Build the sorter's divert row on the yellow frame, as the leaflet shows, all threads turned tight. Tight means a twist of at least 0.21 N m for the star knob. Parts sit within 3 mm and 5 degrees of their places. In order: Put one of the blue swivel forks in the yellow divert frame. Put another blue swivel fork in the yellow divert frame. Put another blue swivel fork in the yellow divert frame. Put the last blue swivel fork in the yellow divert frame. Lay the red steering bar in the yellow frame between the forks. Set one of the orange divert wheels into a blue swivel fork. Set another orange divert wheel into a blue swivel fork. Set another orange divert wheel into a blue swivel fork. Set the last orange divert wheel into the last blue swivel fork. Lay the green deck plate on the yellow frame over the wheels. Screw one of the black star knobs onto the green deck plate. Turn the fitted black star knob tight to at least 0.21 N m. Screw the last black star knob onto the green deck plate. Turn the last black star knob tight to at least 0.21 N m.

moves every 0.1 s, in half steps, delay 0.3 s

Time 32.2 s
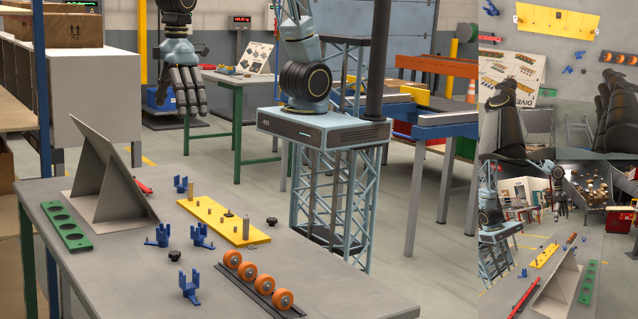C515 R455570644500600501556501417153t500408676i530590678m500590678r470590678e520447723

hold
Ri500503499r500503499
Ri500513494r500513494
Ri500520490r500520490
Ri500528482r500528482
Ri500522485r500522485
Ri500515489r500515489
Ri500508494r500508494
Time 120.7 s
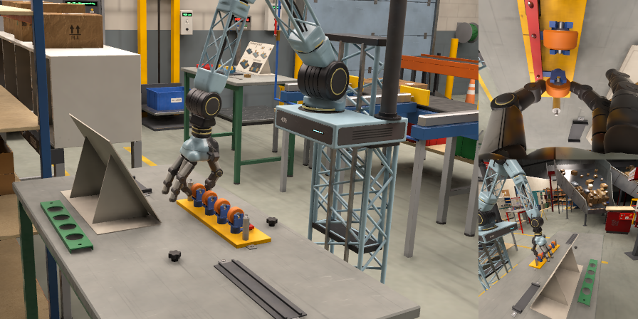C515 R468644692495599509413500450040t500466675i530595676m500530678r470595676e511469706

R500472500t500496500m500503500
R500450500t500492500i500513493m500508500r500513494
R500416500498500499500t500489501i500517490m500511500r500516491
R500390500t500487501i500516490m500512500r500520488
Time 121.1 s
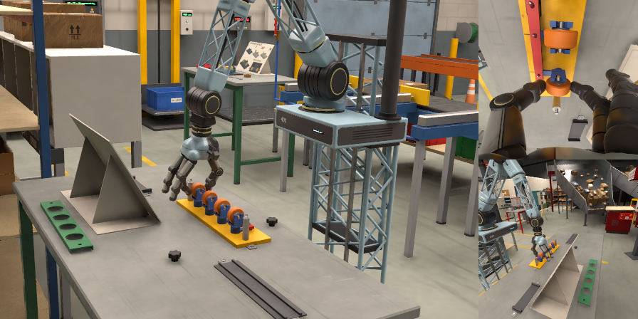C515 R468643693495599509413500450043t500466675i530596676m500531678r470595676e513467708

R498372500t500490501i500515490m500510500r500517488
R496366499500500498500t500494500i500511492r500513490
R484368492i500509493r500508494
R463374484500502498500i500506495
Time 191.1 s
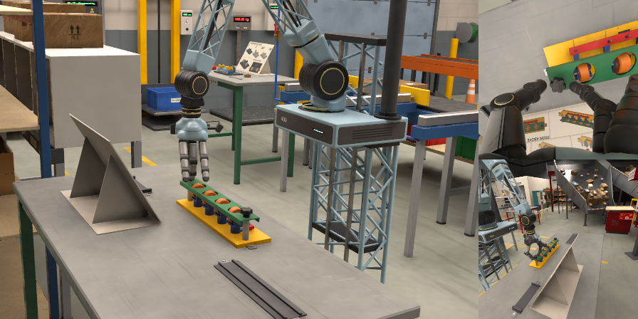C515 R462634705500600500542500409043t500466676i530625657m500532678r470625657e501462740

R500504502500406500500t500501500m500499500
R500504500500430500500t500505500m500496500
R500504500498454500500t500508500m500492500
R500504500498478500500t500511500m500490500
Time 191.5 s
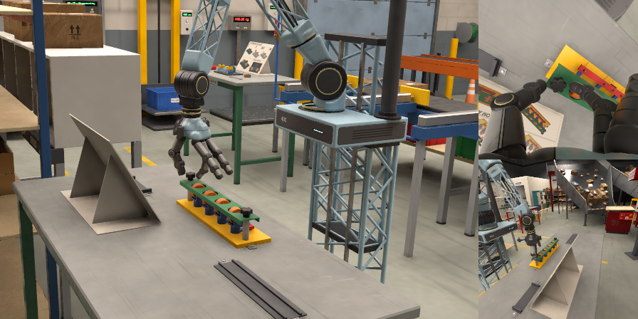C515 R462634705500600500594500467043t500466676i530625657m500532678r470625657e496464750

R500506500t500501500m500499500
R500504500500510500500t500504499i500498502m500494498r500497502
R502502500500524500500t500507498i500494505m500488496r500493506
R502500500500552500500t500512496i500493506m500482494r500493506
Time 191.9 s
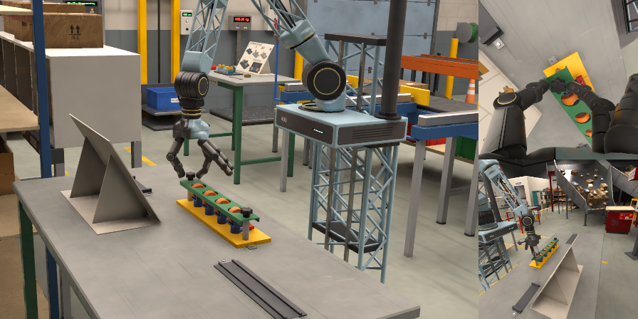C515 R462635705500600500600500496028t500473676i530625657m500525678r470625657e494466752

R500498500500582500500i500493506m500484495r500492506
R500498498500604500500i500492506r500492506
R500498498500614498500t500511497i500492506m500485495r500492506
R500498500500618498500i500492506r500492505
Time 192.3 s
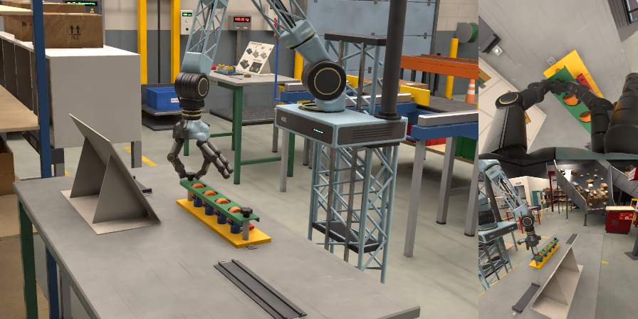C515 R462635705500600499598500478026t500474675i530620661m500523677r470620661e495465750

R498498500500618500500i500492505r500492505
R500498498502620500500m500484495r500492505
R500498498502622500500i500497502r500492505
R498500499500624500500i500496502r500492504
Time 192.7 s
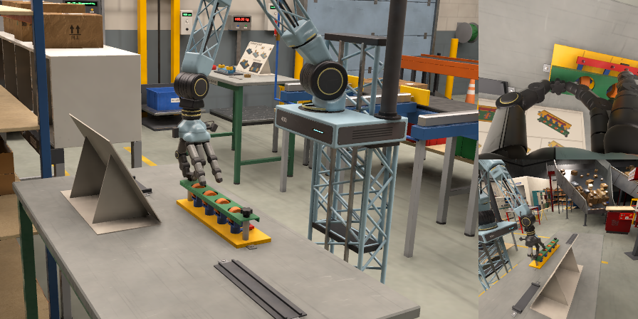C515 R462635705500600499553499415025t500475675i530612668m500522677r470611668e499463741

R498498500500624500500i500495502r500493503
R498498500500622500500i500497502r500495502e528500448
R498500500500622500500i500496502r500496502
R500500500500624500500i500495502
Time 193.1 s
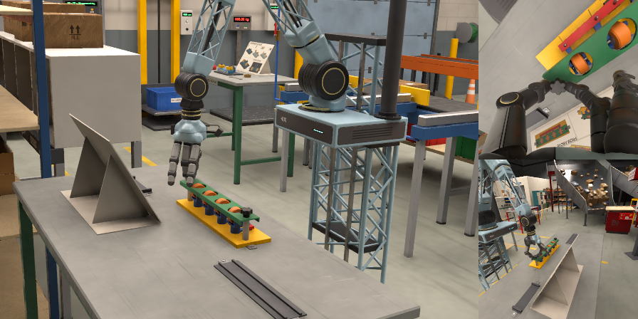C515 R462635705500600500468500405024t500475676i530606671m500522677r470601674e505462731

R500500500500624500500i500498501
R500498500500622500500i500498501
R500498500500620500500i500497501
R498500500500616500500i500498501
